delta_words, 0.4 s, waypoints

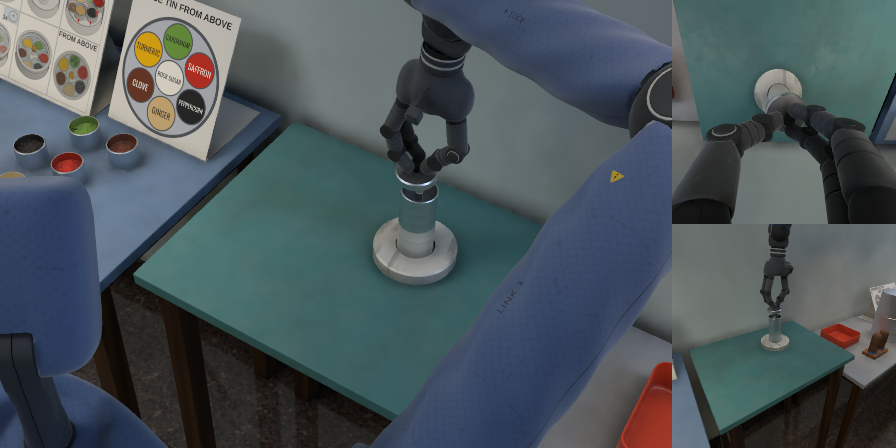R 137 942 1066, -7 100 4, -85 -8 52, 3, tips 0 -12 176, 15 15 178, -15 12 178. Base. Camera 1150, 1 71 70, 100 -1 0

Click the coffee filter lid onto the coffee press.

R right 7 down 18 away 2 tipaway 0 close 3t500509496i500492497m500493498 B500500500
